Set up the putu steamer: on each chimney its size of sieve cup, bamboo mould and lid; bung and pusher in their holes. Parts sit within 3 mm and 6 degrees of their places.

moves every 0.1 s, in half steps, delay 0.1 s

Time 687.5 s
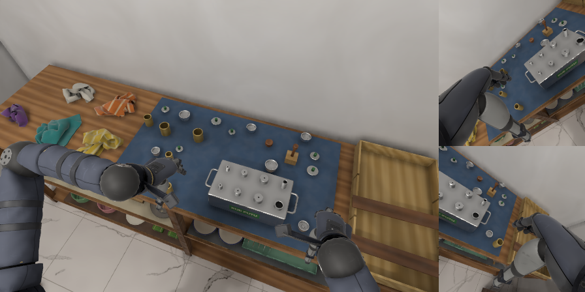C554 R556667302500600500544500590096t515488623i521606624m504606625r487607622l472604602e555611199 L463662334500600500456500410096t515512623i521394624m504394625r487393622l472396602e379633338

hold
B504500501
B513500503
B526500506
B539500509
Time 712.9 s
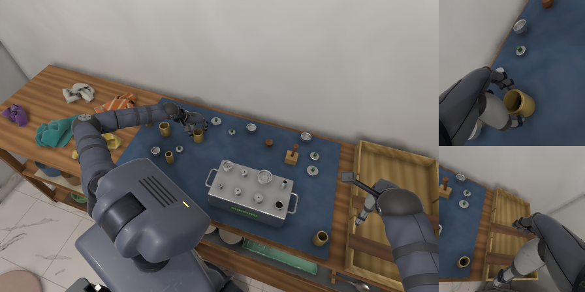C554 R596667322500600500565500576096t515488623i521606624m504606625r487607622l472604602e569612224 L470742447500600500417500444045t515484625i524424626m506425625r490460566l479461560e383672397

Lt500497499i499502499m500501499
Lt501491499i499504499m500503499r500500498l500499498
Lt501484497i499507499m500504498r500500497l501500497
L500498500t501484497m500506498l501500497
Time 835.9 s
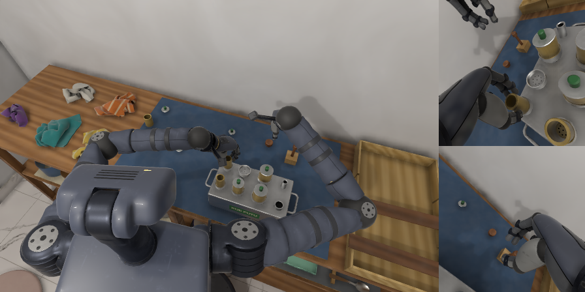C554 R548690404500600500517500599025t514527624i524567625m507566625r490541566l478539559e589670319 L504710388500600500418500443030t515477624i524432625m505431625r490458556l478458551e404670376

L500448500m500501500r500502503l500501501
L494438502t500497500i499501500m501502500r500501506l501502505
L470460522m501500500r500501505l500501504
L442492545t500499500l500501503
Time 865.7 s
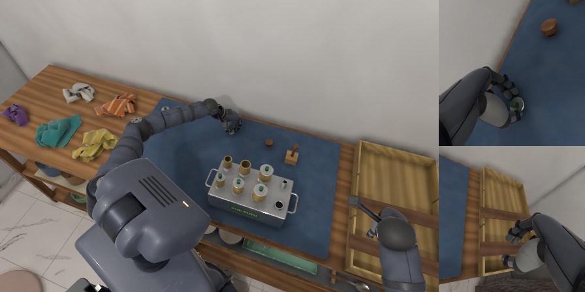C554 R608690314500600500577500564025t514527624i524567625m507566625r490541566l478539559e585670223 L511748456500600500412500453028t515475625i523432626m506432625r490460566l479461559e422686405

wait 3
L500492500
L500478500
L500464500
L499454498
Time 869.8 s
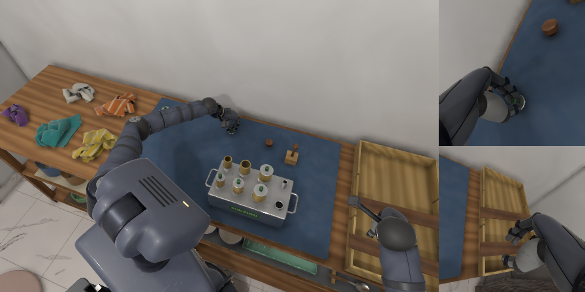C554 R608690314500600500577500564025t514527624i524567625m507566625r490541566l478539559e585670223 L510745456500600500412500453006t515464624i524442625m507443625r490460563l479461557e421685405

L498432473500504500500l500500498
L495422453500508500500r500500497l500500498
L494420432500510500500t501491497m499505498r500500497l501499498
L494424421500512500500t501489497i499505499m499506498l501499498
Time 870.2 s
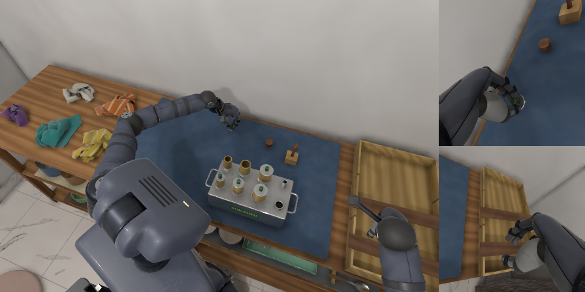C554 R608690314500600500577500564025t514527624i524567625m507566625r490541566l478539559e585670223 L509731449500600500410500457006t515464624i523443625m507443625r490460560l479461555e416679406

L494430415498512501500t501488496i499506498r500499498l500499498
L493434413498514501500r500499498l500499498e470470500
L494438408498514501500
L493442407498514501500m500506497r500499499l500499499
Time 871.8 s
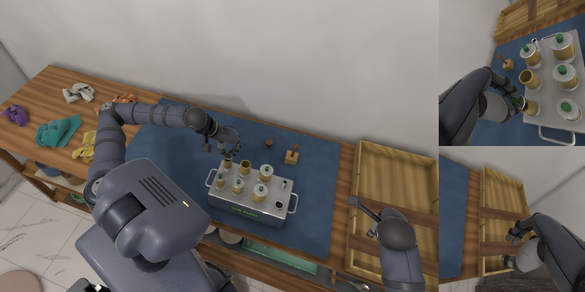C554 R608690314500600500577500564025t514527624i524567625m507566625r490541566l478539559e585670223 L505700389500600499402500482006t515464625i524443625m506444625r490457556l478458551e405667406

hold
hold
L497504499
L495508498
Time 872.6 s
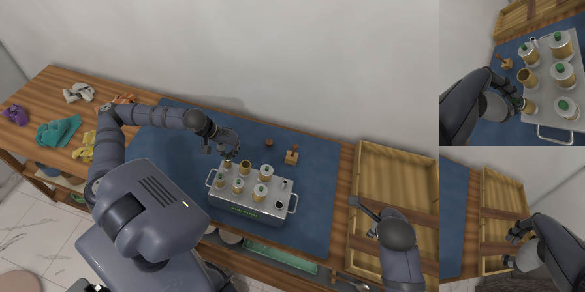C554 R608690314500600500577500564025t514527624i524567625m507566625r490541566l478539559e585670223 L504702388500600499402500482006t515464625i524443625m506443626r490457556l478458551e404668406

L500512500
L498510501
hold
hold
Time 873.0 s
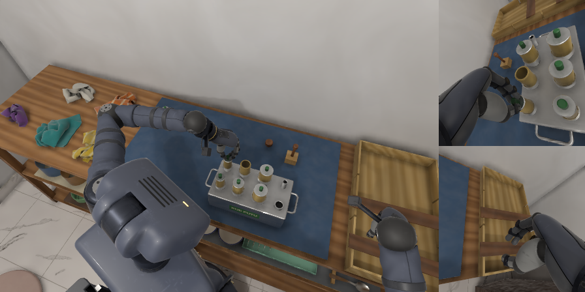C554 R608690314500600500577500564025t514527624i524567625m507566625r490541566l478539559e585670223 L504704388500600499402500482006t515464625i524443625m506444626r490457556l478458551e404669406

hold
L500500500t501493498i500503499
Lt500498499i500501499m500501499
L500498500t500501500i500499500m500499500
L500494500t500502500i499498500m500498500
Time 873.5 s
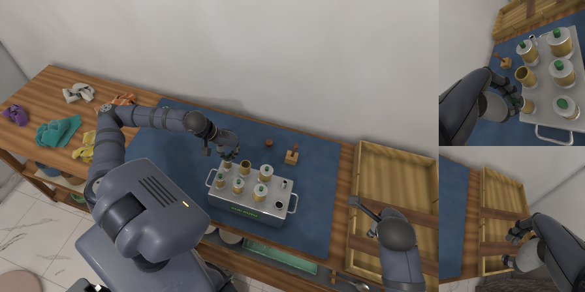C554 R608690314500600500577500564025t514527624i524567625m507566625r490541566l478539559e585670223 L504704388500600499402500482007t515465625i524443625m506443626r490457556l478458551e403669406

L500482500t500503500i500496500m500496500
L499472503t499500500i500499500m500499500
L486468520500496500500t500504500i500495500m500494500r500500501l500500501
L469474542500492500500t500508500i500492500m500491500r500502503l500501501
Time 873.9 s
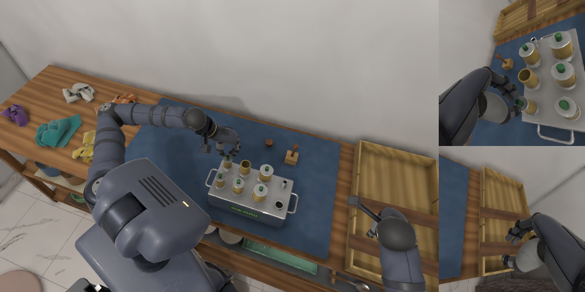C554 R608690314500600500577500564025t514527624i524567625m507566625r490541566l478539559e585670223 L504700389500600499402500482012t515467625i524439625m506440626r490457556l478458551e404667406

L452488565500488500500l501502505
L438502581500484500500r500502506l500501503
L434512587500480500500r500501505l501502504
L436516586500478500500r500500504l501502503
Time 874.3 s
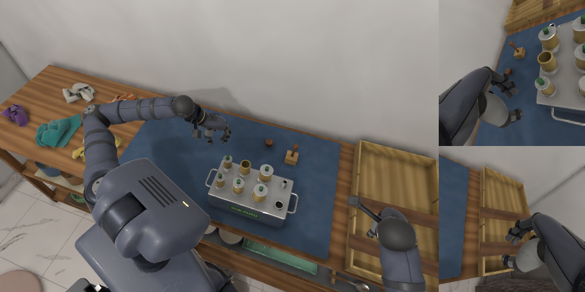C554 R608690314500600500577500564025t514527624i524567625m507566625r490541566l478539559e585670223 L492698404500600499404500471028t515475625i524432625m507432626r490459561l478460555e392666403

L436518586500476500500r500500502
L436520586501474502500r500500502l500500502
L436520586503472501500r500500502
L436522586502470499500
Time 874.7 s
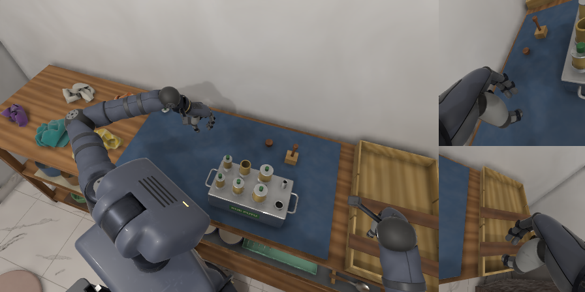C554 R608690314500600500577500564025t514527624i524567625m507566625r490541566l478539559e585670223 L478702423500600499411499454029t515475625i524432625m507431626r490460565l479462558e380665396

L438524585500470500500l500499501
L438524585500470500500
L438526585502468499500
L438528585503468501500
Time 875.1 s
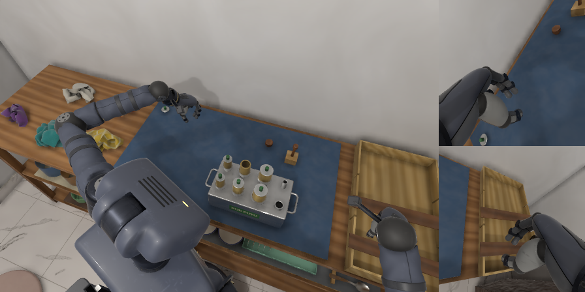C554 R608690314500600500577500564025t514527624i524567625m507566625r490541566l478539559e585670223 L464708442500600499424500435029t515475625i524432625m507431626r490460566l478461559e374665392

L437528583501470502500
L437530583500470500500e501500502
L438532585502470499500e507498506
L440532584503470501500
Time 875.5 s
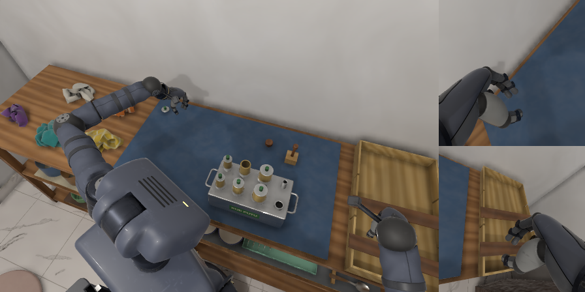C554 R608690314500600500577500564025t514527624i524567625m507566625r490541566l478539559e585670223 L451714460500600499442499419029t515475625i524432625m507431626r490460566l478461560e373665391

L440536580501472502500
L440540580500474500500
L440544580502476499500
L443548577503476501500
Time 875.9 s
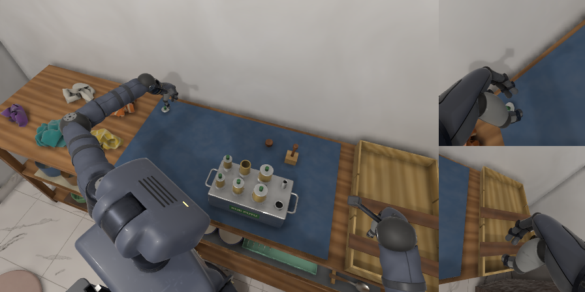C554 R608690314500600500577500564025t514527624i524567625m507566625r490541566l478539559e585670223 L437722479500600499460499409029t515475625i524432625m507431626r490460566l478461560e376667394

L449550570503480501500
L459552560503484501500
L469550544501488502500
L482546526500492500500
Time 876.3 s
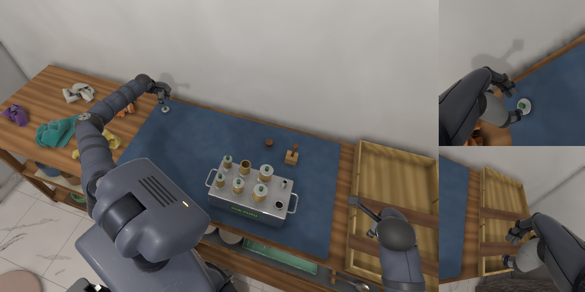C554 R608690314500600500577500564025t514527624i524567625m507566625r490541566l478539559e585670223 L426733493500600500473500404029t515475625i524432625m507431626r490460566l478461560e384672398

L492534514502496499500
L498522505
hold
L502502499
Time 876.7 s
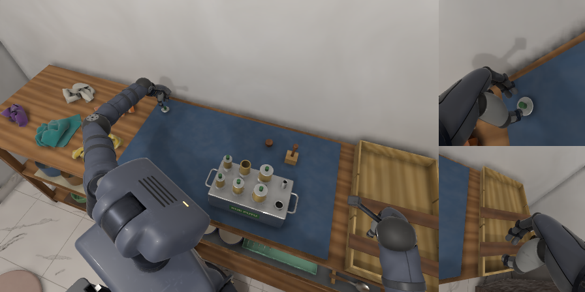C554 R608690314500600500577500564025t514527624i524567625m507566625r490541566l478539559e585670223 L424740496500600500476500403029t515475625i524432625m507431626r490460566l478461560e389675400

hold
hold
L499508498
L499518498t500497500i500503500m500503500
L502526499500498500500t501494499i500502500m500503499
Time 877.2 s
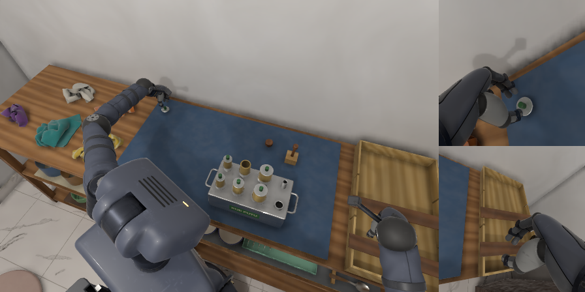C554 R608690314500600500577500564025t514527624i524567625m507566625r490541566l478539559e585670223 L425741496500600500476500403029t515475625i524432625m507431626r490460566l478461560e389676400

L502528499t500496500i500503500m500504500
L500522500t500495500i500505500m500506500
L500516500t500496500
L500508500t500495500i500505500m500506500
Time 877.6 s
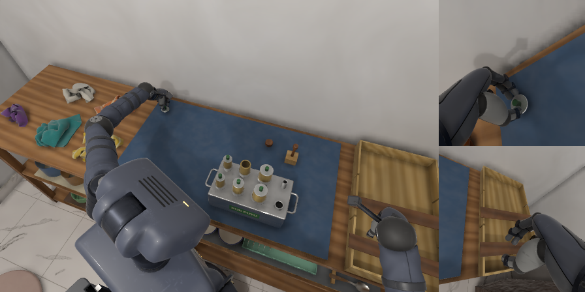C554 R608690314500600500577500564025t514527624i524567625m507566625r490541566l478539559e585670223 L425746496500600500476500403020t515470625i524435625m507436626r490460566l478461560e391678400

L500504500t500495500i500505500m500506500
L500502500t500496500i500505500m500506500
L499502498t500500499i500505500m500501500
Li500505500m500500499
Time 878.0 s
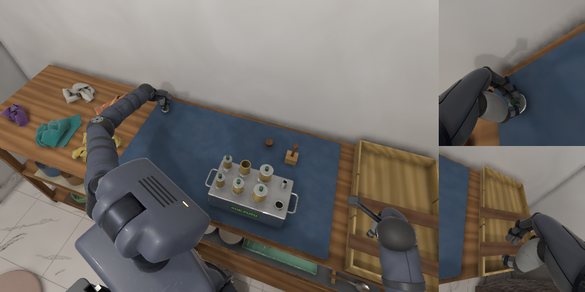C554 R608690314500600500577500564025t514527624i524567625m507566625r490541566l478539559e585670223 L425747496500600500476500403009t515466625i524442626m507442626r490460566l478461560e391679400

Li500506500
Lt500499500i500503500m500502499
Lt500494499i499501499m500504499
L500500500t501490498i499501498m499505498r500500497l501500497
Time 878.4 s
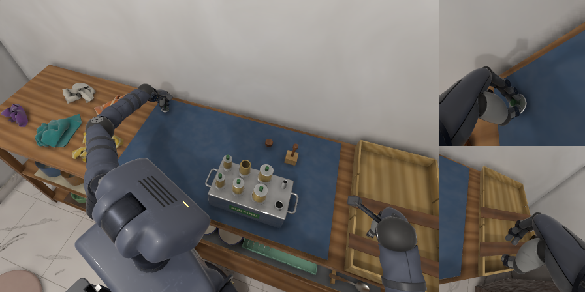C554 R608690314500600500577500564025t514527624i524567625m507566625r490541566l478539559e585670223 L425748495500600500476500403008t515467624i524446626m507442625r490460566l478461560e391679400

L500488500e496488501
L502470499500502500500i499503499m499505498r500500497
L512452487500504500500i499504499r500500497l501500498
L525444469500508500500t500493498m500506498l500500498
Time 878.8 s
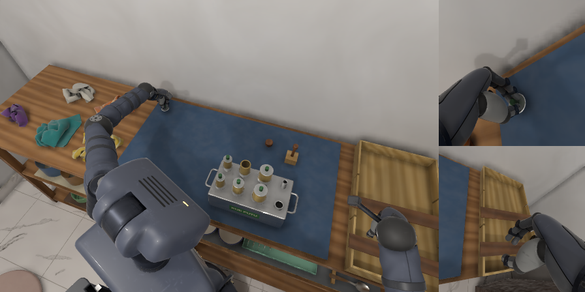C554 R608690314500600500577500564025t514527624i524567625m507566625r490541566l478539559e585670223 L425745495500600500476500403006t516465624i524445625m506443625r490460563l479461557e390677400

L537438452500512500500r500500497l500500498
L550440441500514500500t500491497r500500497l500500498
L558444433500516500500t500490496i499505498m500507497l500499498
L561448430497516499500t500489496r500499497l500499498
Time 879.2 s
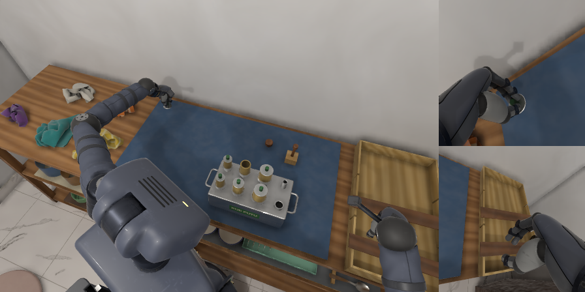C554 R608690314500600500577500564025t514527624i524567625m507566625r490541566l478539559e585670223 L433732486499600501468500405005t516465624i523446625m506443626r490460560l479461554e381671397

L561452428497518499500l500499498
L562456426500520500500t500489497
L562456426500522500500
L564458425497522499500i499504499r499499499l500499499
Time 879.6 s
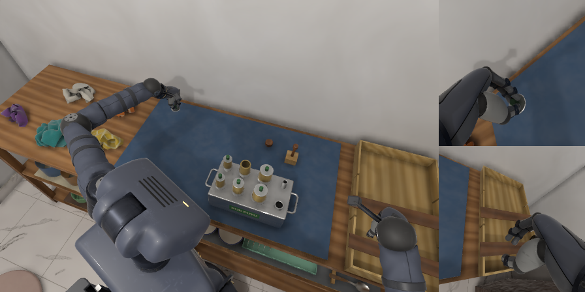C554 R608690314500600500577500564025t514527624i524567625m507566625r490541566l478539559e585670223 L446722470499600501456501410005t515465624i524447625m506443626r490459557l478459552e376667394

L564462425497522499500
L564464427498524501500e504488505
L564464425498524501500
L564464425499524498500
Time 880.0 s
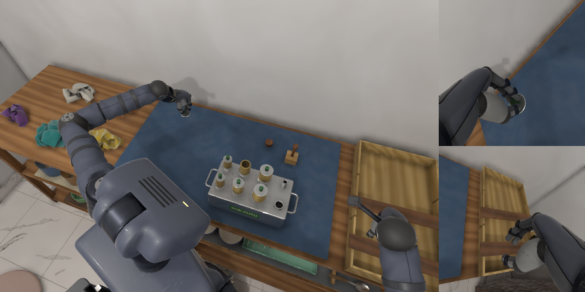C554 R608690314500600500577500564025t514527624i524567625m507566625r490541566l478539559e585670223 L460713454499600501441500419005t515465624i524446625m506443626r490458556l478458551e376666394

L563468423499524498500
L564468425498524501500
L566470424498524501500
L567472423500524500500
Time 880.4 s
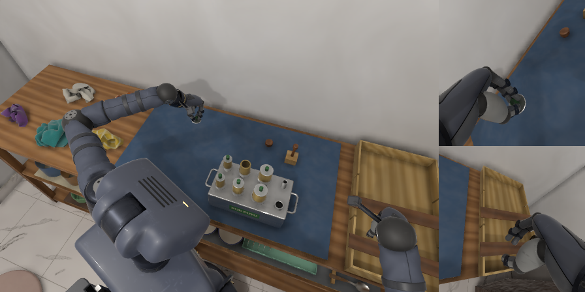C554 R608690314500600500577500564025t514527624i524567625m507566625r490541566l478539559e585670223 L474706437500600500428500431005t515465624i524446625m506443626r490458556l478458551e380665396

L565472422500524500500
L565474422497524499500
L565476422497522499500e551494523
L565476422500522500500
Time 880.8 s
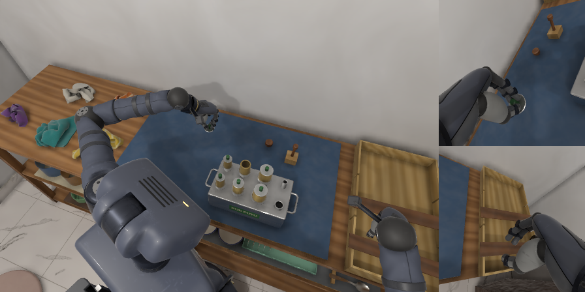C554 R608690314500600500577500564025t514527624i524567625m507566625r490541566l478539559e585670223 L488700420500600500416500445005t515465624i524446625m506443626r490458556l478458551e389666401

L567478422500520500500
L567484422500518500500
L567486422500518500500
L565490422497518499500t499490497r500499500e580496515
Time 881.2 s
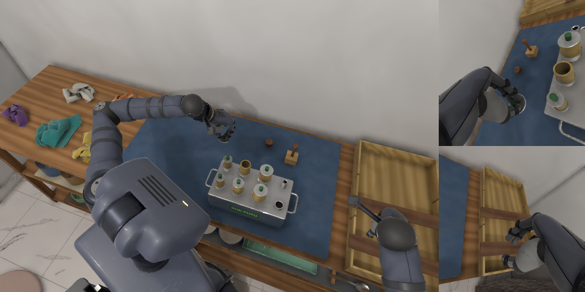C554 R608690314500600500577500564025t514527624i524567625m507566625r490541566l478539559e585670222 L503695403500600500409500459005t515465624i524446625m506443626r490458556l478458551e403665406

L562500426497514499500e574494511
L556508434500512500500
L541518449500510500500
L526530467500506500500
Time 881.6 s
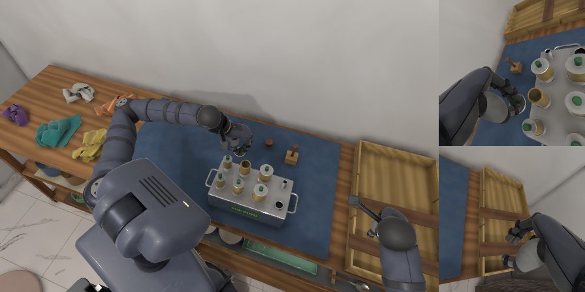C554 R608689314500600500577500564025t514527624i524567625m507566625r490541566l478539559e585670223 L516695387500600500405500469005t515465624i523447625m506443626r490457556l478458551e420665409

L513526484
L504518494499502498500
L499510498
hold
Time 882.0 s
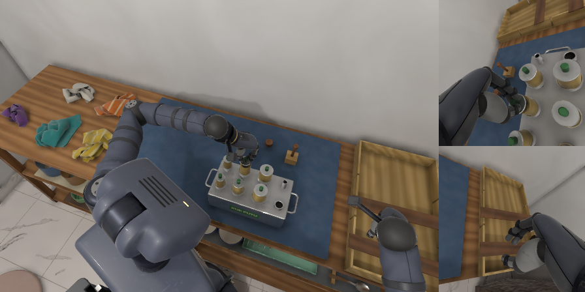C554 R608690314500600500577500564025t514527624i524567625m507566625r490541566l478539559e585670223 L520700382500600500404500472005t515465624i523447625m506443626r490457556l478458551e425667408

hold
L500500500
L503504501
L504508500
L502510499
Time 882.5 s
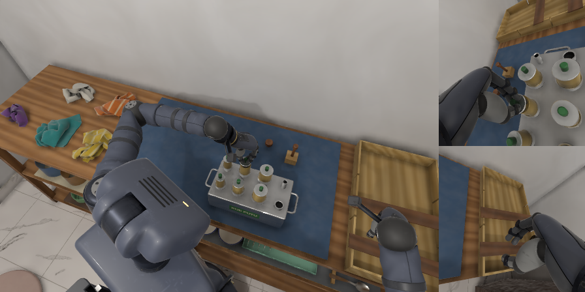C554 R608690314500600500577500564025t514527624i524567625m507566625r490541566l478539559e585670223 L520701382500600500404500473005t515465624i523447625m506443626r490457556l478458551e424668408

L500508500
L500508500
L500510500
L500510500
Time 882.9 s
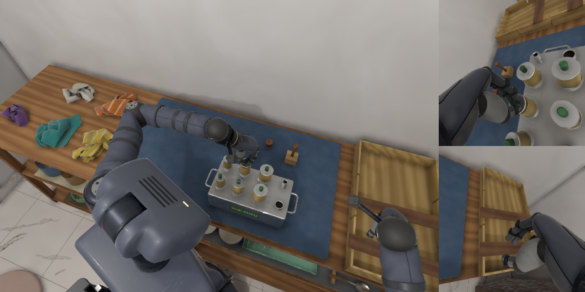C554 R608690314500600500577500564025t514527624i524567625m507566625r490541566l478539559e585670223 L521703382500600500404500473005t515465624i523447625m506443626r490457556l478458551e425669408

L500508500
hold
hold
Lt500492497i500502499m500506497
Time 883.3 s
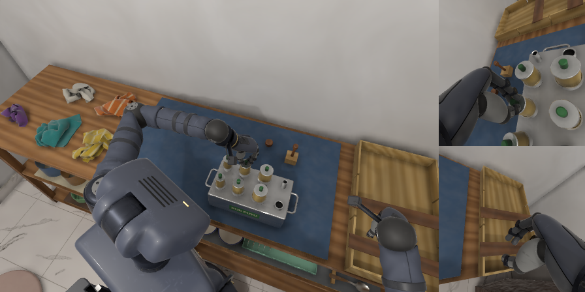C554 R608690314500600500577500564025t514527624i524567625m507566625r490541566l478539559e585670223 L521704382500600500404500473005t515465624i523447625m506443626r490457556l478458551e424670408

Lt500497499i500501500m500502499
L500498500t500501500i500499500m500499500
L500494500t500502500i500498500m500498500
L500482500t500503500i500496500m500497500
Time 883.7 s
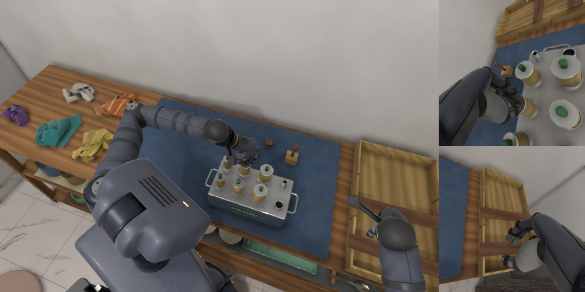C554 R608690314500600500577500564025t514527624i524567625m507566625r490541566l478539559e585670223 L521704382500600500404500473007t515466624i524446625m506442626r490457556l478458551e424670408

L501468502t500499500i500499500m500500499
L507456512500498500500t500504500i500495500m500495500
L517454528501496502500t500512500i500485500m500487500r500501504l500501501
L536480555500494500500t500519500i500481500m500480500l501502505
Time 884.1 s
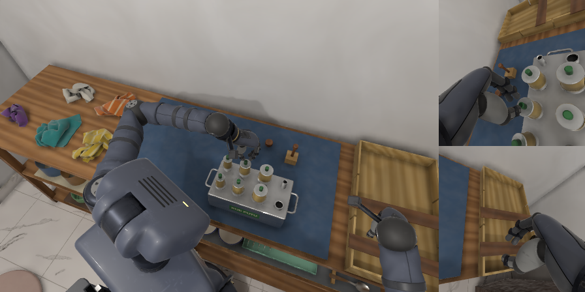C554 R608690314500600500577500564025t514527624i524567625m507566625r490541566l478539559e585670223 L522697384500600500404500472014t515469624i524442625m506439625r490457556l478458551e425667408

L548514578500490500500t500514500i500482500r500502507l500501504
L551542585500488500500l500500504e525514497
L550552582502488499500i500495500r500499503l501501504e528516496
L547558579502486499500r500500502e532522494
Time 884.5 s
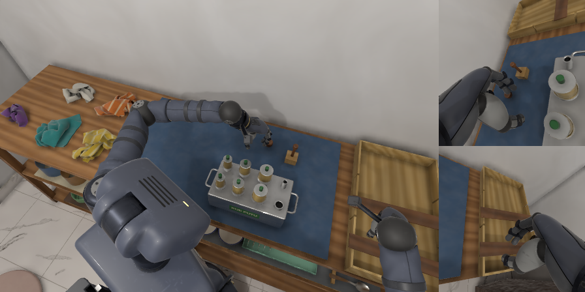C554 R608690314500600500577500564025t514527624i524567625m507566625r490541566l478539559e585670223 L532701400499600499406499465049t515485624i524422625m506421625r490460563l478460556e431667408

L546562577502484499500r500500502l501501503e538524492
L545566575502484499500
L545570575502486499500
L544572573502486499500
